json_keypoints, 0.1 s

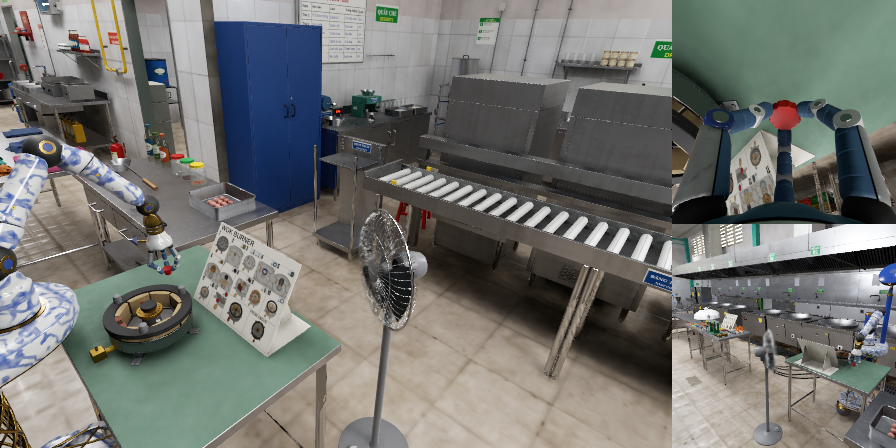R 513 -73 91, 3 -11 -99, 99 -12 4, 29, tips 0 -22 146, 21 13 145, -19 11 146. Base. Camera -287 -1165 880, 81 40 -44, 45 -89 3
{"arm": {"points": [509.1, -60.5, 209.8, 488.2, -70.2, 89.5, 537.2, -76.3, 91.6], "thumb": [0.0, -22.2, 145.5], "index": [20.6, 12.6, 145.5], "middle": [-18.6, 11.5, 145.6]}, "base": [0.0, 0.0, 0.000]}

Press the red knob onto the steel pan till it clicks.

{"arm": {"points": [465.1, -29.9, 222.6, 449.3, -38.6, 102.7, 483.2, -46.1, 103.8], "thumb": [0.0, 6.6, 128.6], "index": [-14.2, -8.3, 119.6], "middle": [15.3, -9.5, 118.7]}, "base": [0.0, -0.1, 0.000]}
